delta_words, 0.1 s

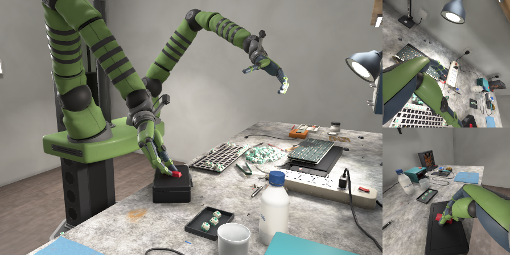R -52 285 742, 57 80 -21, -30 -4 -95, 0, tips 17 33 146, 15 61 144, 6 33 76. L 251 65 1030, -43 42 -80, -87 -43 24, 118, tips 15 27 141, 23 -110 144, 6 -110 144. Camera 345, 0 22 97, 100 -1 0

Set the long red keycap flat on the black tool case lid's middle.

R down 1 tipaway 0 open 3t499497501i500503500m500500499 L right 0
